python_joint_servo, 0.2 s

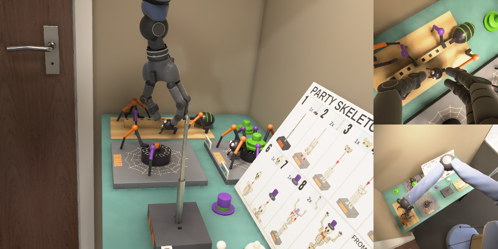R joints 89 25 -112 88 -66 -13 -131, 859 -138 864, 19 -9 -98, 22 -97 13, 42, tips 0 -33 177, 15 31 178, -15 31 178. Torso joints 809. Base. Camera 20 -826 1276, 75 55 -37, 61 -79 8
arm.servo_j([1.546, 0.444, -1.961, 1.535, -1.159, -0.224, -2.287])
arm.gripper.move(0.042)
arm.move_thumb(0.000, -0.033, 0.177)
arm.move_index(0.015, 0.031, 0.178)
arm.move_middle(-0.015, 0.031, 0.178)
torso.move(0.809)
base.move(0.000, 0.000, 0.000)

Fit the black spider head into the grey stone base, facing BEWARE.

arm.servo_j([1.530, 0.434, -1.982, 1.510, -1.129, -0.226, -2.290])
arm.move_index(0.015, 0.032, 0.178)
torso.move(0.815)
